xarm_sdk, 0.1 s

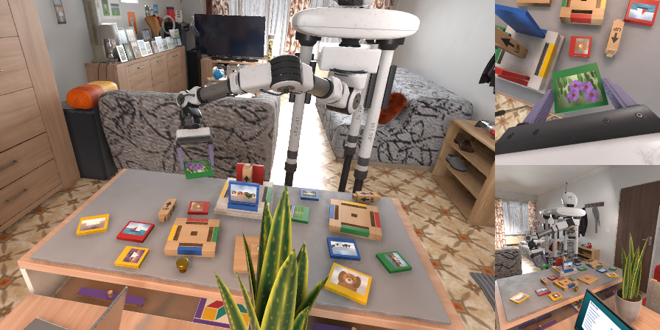R 518 -484 101, 47 25 -84, 48 -88 1, 91. Base. Camera 1383 -184 568, -88 -13 -46, -16 99 3
arm.set_servo_cartesian([517.8, -483.6, 101.2, 179.5, -32.4, 29.1])
arm.set_gripper_position(700)
base.move(0.0, 0.0, 0.0)

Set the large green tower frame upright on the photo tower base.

arm.set_servo_cartesian([527.2, -451.8, 148.6, 177.6, -21.9, 35.0])
arm.set_gripper_position(625)
base.move(0.0, -0.3, 0.0)
